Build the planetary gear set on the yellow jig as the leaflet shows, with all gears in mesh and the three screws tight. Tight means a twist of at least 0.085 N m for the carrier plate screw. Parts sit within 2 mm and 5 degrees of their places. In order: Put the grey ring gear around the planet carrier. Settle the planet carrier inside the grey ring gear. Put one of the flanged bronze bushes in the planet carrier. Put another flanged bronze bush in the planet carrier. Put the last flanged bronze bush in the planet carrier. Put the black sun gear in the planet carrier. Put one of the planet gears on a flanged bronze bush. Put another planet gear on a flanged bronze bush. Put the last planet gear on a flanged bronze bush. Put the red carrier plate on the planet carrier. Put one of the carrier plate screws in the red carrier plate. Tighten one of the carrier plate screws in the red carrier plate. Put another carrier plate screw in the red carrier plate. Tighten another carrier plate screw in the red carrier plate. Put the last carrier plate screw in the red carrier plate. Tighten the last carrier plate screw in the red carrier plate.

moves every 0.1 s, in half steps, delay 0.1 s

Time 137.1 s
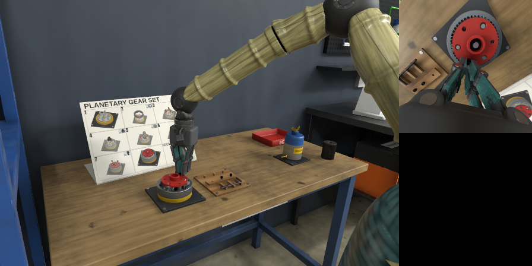C518 R486602458499600499413499550009e580482417

R513498482500614497500e449466416
R507496482500600497510e450476426
R500498494499520499505
R494500511499432499500
R493502521500392500500e546530578
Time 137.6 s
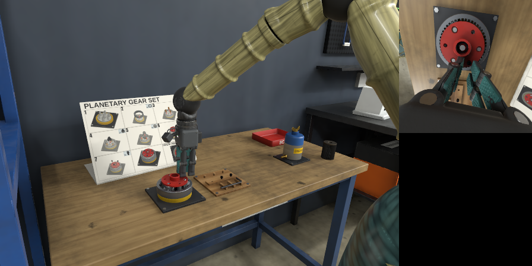C518 R487601455500600499456500590015e570475401

R487500515500386500500e548536581
R480498508500386500500e541542577
R480500505500386500500e534544570
R479502504500386503500e530546565
R483500500500402503486e523540553
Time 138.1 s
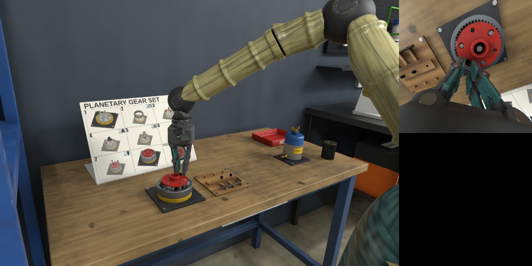C518 R483601459500600499400500502014e582485421

R499500499500484500500e504506510
R513500499500570500500
R520500497500608500500e472456440
R520500492500614497500e467458432
R519498488500616497500e460458425
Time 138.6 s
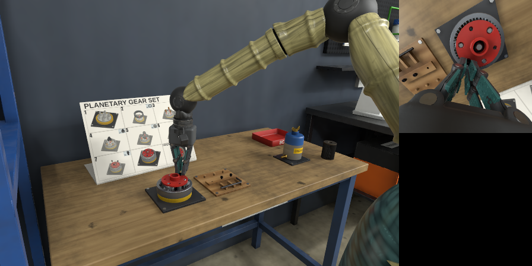C518 R485602458499600499408499540009e580482417

R516498485500616497500e453460420
R513498482500614497500e447466417
R507498482499598499510
R501498496499518499505
R494500511499432499500
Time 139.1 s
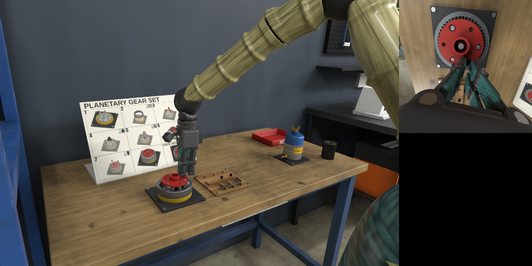C518 R488602455499600500468500595017e570475400

R491502520500394500500e547532580
R487502515500386500500e550538583
R480498508500386500500e541542577
R479500507500386500500e534544570
R479502504500386503500e530544565
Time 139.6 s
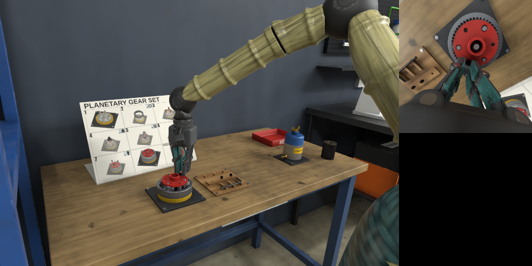C518 R484601458500600499403501524014e580483418

R483500500499402501486e525540551
R497498497500482500500e506508509
R511500497500570500500
R520498497500608500500e475454440
R520498492500614497500e468454433
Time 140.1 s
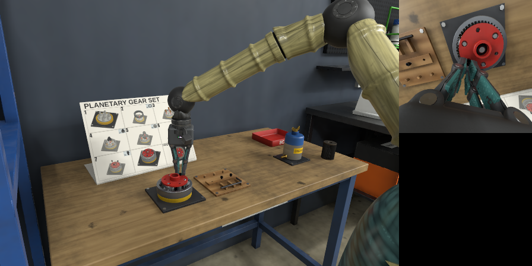C518 R483602459499600499400499509009e583487424

R519496488500616497500e461456426
R516496485500616497500e456460420
R513496482499614499500e450466417
R507496482499598499510e453474426
R500496494500518497506e490496487
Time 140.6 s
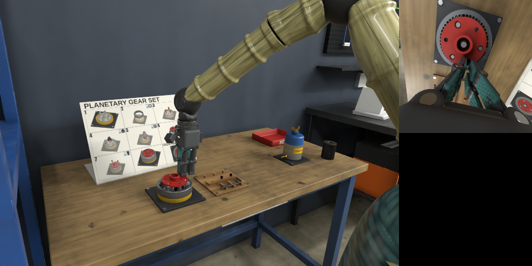C518 R488602455499600499468500595008e570475400

R493496510500430500500
R487498518499390501500
R486502517500384500500e546538581
R481500510500386500500e541544580
R480500505500386500500e536546571
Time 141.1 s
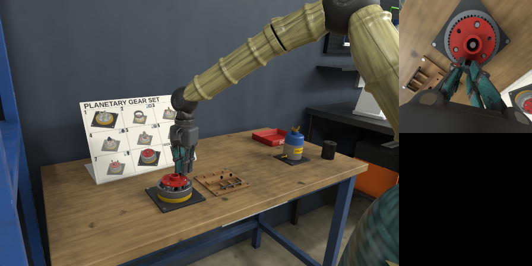C518 R484601458500600499406500534015e580483418

R480502503499386501500e530546565
R482500498499396501500e525544557
R489500497500436500500e515526533
R496500499501478501500
hold
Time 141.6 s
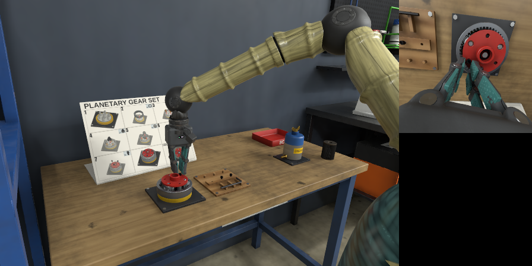C518 R481602459500600499407500463015e585491429

R500500500500500500500
R500500500
R501500499500508500486
R508498500500550500500
R517498500500592500500e481464454
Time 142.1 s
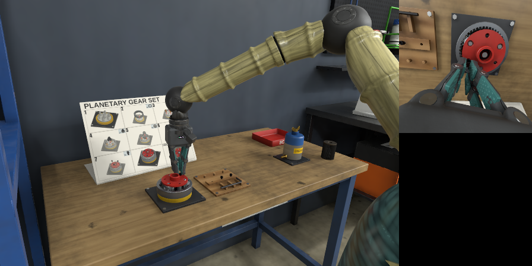C518 R482602459500600499402499478009e585489427

R520498497499610499500e475458443
R520498495499614499500e465456433
R517498489500614497500e460456425
R516498485500614497500e453460420
R513496482500614497500e447464417
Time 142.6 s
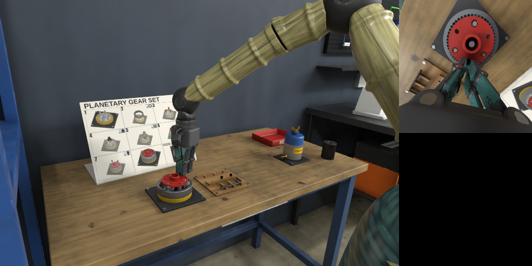C518 R487602457499600499435500576009e576478409

R507496482500598497510e451474427
R501496496499516499505
R494498511499430499500
R491502520499392499500e546534578
R486502514500386500500e547540583
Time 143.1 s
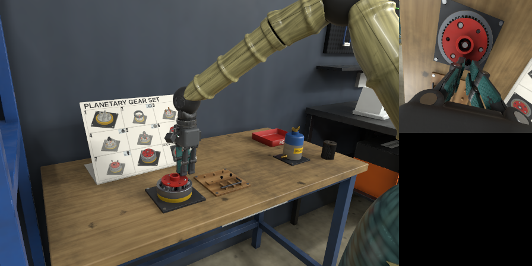C518 R487602457500600499438501578014e573476405

R480498508501386501500e541542577
R480500505500386500500
R480502503499386501500
R482502498499402501486e525542554
R497500500500482500500e507510513
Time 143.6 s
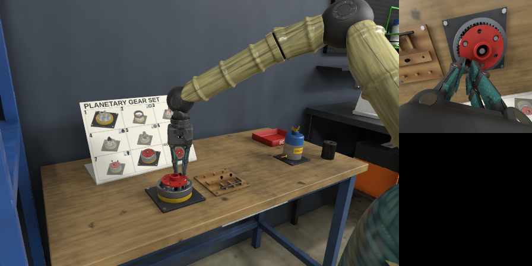C518 R481602458500600499403500475014e585490428

R513500502500570500500
R518498499501608499500e475454440
R520498495501616499500e470454432
R519498490500616500500e463454425
R517496486500614497500e456458420
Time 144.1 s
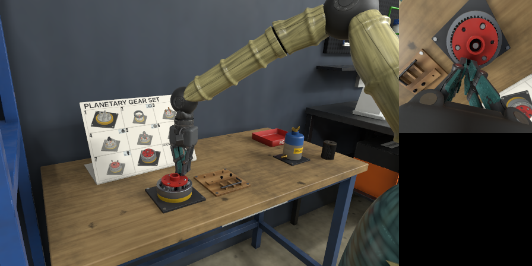C518 R485602458499600499413500550008e581483418

R513496482499614496500e447464417
R509496483500598497510e453474426
R501496496500518500506
R496498510500432500500
R491504520500392500500e546532578
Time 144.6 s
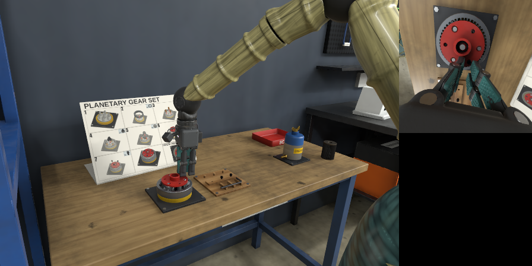C518 R487601455499600500456500590014e572475402

R484502515500384500500e546540584
R481498510500386500500e540544578
R480500505500386500500e534546570
R480502503500386500500e529548564
R482500498500402500486
